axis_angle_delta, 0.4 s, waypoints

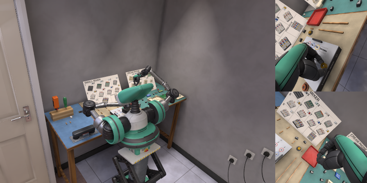R 470 -335 292, 2 1 -100, 98 17 2, 0, tips 14 42 123, 17 53 125, 7 44 68, -10 41 61, -22 41 55. L 354 -158 48, 0 1 -100, -84 54 1, 5, tips 15 -32 125, 16 -60 125, 7 -44 67, -10 -40 59, -21 -40 53. Base. Camera -785 764 1065, 66 -60 -45, -63 -77 8

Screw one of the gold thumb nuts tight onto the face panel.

right position: 0.0 0.0 0.0; gripper: 0.0; thumb: 0.0 0.2 -0.1; index: 0.0 -0.3 -0.1; middle: 0.0 0.0 0.0; ring: 0.0 0.0 0.0; little: 0.0 0.0 0.0
left position: 0.2 -0.1 0.0; rotation: -0.01 0.00 -1.00 49.0; gripper: 0.0; thumb: 0.1 -1.4 -0.4; index: 0.2 1.1 -0.3; middle: 0.0 0.0 -0.3; ring: 0.0 -0.1 -0.2; little: 0.0 -0.1 -0.2
base: 0.0 0.0 0.0
